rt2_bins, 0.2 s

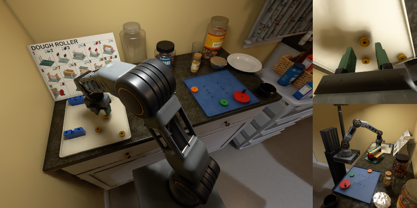R 462 265 65, 0 0 -100, -44 -90 0, 45. Base. Camera 12 142 602, 59 -20 -78, -32 -95 0

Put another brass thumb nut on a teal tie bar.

0 128 128 127 128 128 128 133 128 128 128
